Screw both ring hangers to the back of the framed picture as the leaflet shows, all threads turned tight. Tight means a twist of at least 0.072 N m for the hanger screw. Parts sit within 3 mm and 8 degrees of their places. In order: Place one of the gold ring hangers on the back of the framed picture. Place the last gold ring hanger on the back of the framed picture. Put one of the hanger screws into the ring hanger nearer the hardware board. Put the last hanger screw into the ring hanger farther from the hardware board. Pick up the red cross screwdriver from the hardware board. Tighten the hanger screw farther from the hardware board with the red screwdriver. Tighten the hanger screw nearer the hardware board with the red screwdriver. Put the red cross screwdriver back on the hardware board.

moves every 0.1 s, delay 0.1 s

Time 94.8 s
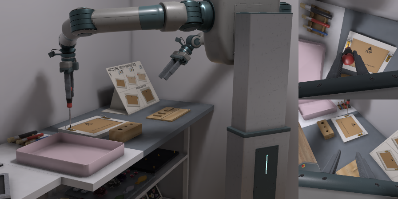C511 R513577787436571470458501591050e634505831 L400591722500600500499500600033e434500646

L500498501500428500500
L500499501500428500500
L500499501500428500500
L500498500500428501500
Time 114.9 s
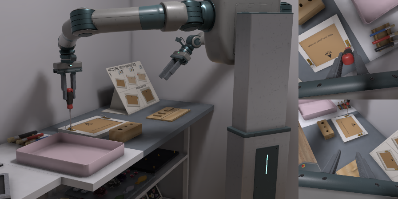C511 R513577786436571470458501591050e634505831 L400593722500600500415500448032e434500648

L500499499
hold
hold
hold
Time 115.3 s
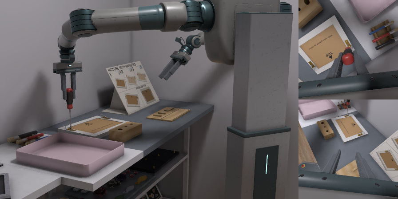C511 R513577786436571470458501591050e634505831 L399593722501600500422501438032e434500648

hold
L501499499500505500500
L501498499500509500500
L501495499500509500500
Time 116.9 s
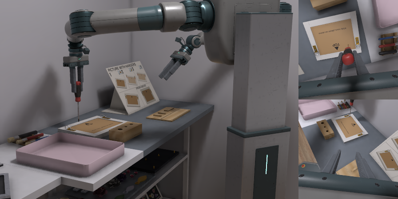C511 R513577786436571470458501591050e634505831 L409586737500600500449500414032e432502656

L542496561500446500500
L543497561500445500500
L542497559500446501500
L538499554500451501500
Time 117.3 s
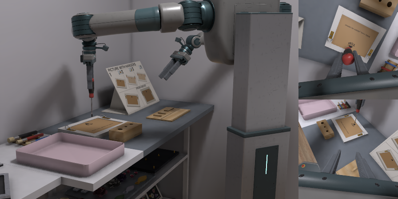C511 R513577787436571470458501591050e634505831 L424586760500600499517499401032e431506679

L533500546501458501500
L525503534501469500500
L517505522501479500500
L510505511
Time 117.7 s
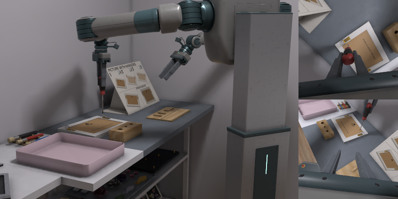C511 R513577787436571470458501591050e634505831 L434586776500600499559500419032e432509692

L505503504500495500500
hold
L502500499
hold
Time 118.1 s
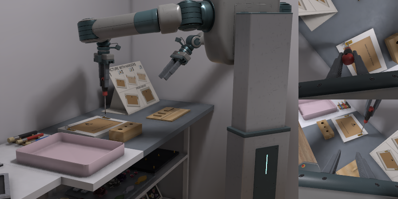C511 R513577786436571470458501591050e634505831 L435588778500600500565500424032e433510693

hold
hold
L501502500500504500500
L501506501501508500500
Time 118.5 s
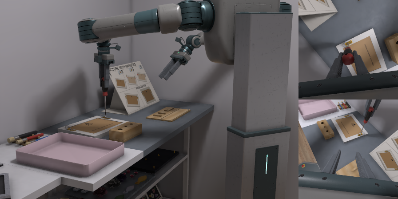C511 R513577787436571470458501591050e634505831 L435588778500600499564500423032e433510693

L501509501501508500500
L501508501501508500500
L501506500500525500500e501500506
L501505500500546500500e501498506
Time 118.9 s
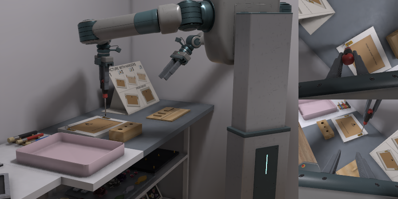C511 R513577787436571470458501591050e634505831 L435592778500600500552500415033e433511693

L501503500500563500500
L501503500500570500500
L501503500500572500500
L501503500500572500500
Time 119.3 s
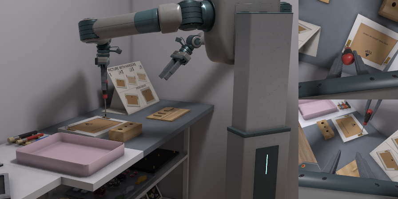C511 R513577786436571470458501591050e634505831 L435592778500600500489500401032e433510694

L502503500500572500500
L502503499500572501500e500497504
L502503499500572501500
L502502499500572501500
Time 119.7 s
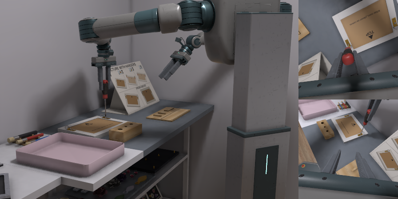C511 R513578786436571470458501591050e634505831 L435592779500600500413500451032e433509695

L502502499500573501500
L502502499500573501500
L502502499500573501500
L502502498500572501500
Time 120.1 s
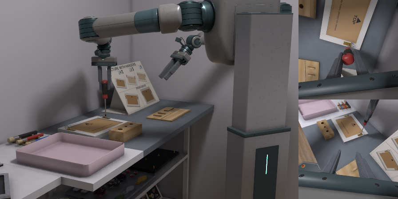C511 R513577786436571470458501591050e634505831 L436592779501600500403500523032e433509695

L502502498500572501500e501498505
L501502498500572501500
L501502498500572501500
L501502498500572501500
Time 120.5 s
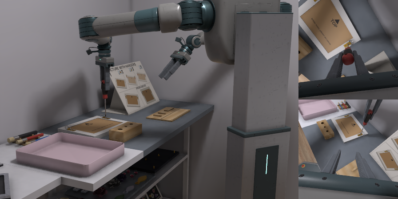C511 R513577787436571470458501591050e634505831 L436592779501600500453500588032e433508695

L501502497500573501500
L500502497500573501500e500498502
L500502497500569501500
L500497498500550501500
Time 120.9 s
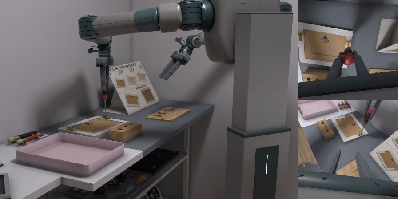C511 R513577786436571470458501591050e634505831 L436592778501600500535500594032e433507695

L500493499500524501500
L500492500500488500500
L500493500500457501500
L502496500500438500500e501501505
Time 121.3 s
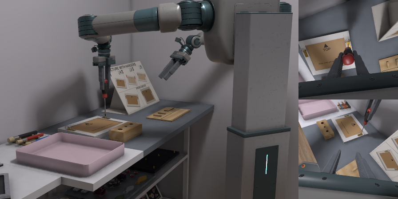C511 R513577787436571470458501591050e634505831 L436591778500600500553500585032e432506694

L502497500500431500500e501501505
L502498501500429500500
L501498501500428500500
L501499501500427500500
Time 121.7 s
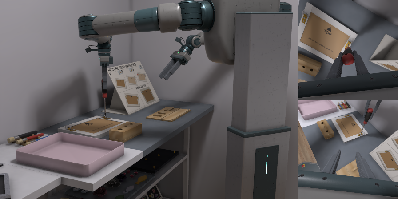C511 R513577787436571470458501591050e634505831 L436590778500600500466500594032e433506695

L501499500500427500500
L501499499500428501500e501503504
L501498499500428501500
L501498499500428501500
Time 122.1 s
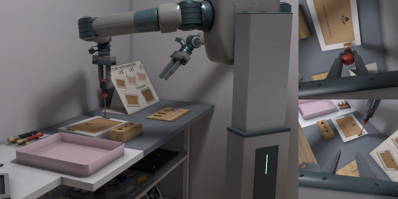C511 R513577787436571470458501591050e634505831 L436590779500600500407500536032e433508695

L500498500500428500500
L500499499500428500500e501502504
L500498499500427500500
L501498499500427501500
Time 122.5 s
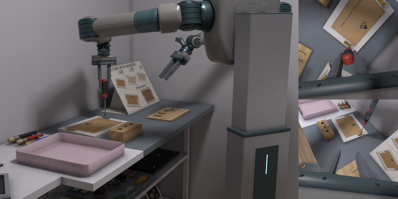C511 R513577787436571470458501591050e634505831 L435590779500600500411500454032e433508694

L501498499500427501500
L501499498500428501500
L501499498500428500500e501503503
L501498498500428500500
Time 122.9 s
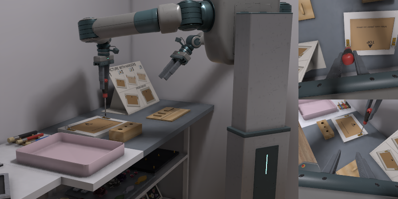C511 R513577787436571470458501591050e634505831 L435590778500600500466500406032e433509694

L501498499500427500500
L502498499500427500500
L502499498500428500500e501503503
L503499498500430500500
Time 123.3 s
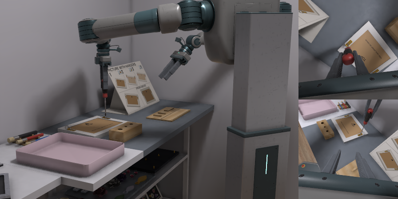C511 R513577787436571470458501591050e634505831 L435590778500600500548500413032e433510693

L502503498500449500500
L502507499500474500500
L501507500500511500500
L501504500500541500500
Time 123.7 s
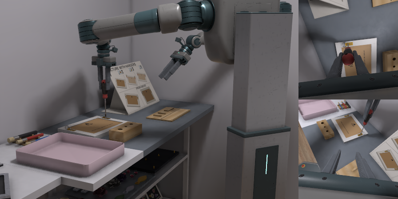C511 R513577787436571470458501591050e634505831 L435592778500600500586500449033e433511693

L501502500500561501500
L501502500500570500500e500496504
L501502500500572500500
L501502500500573500500
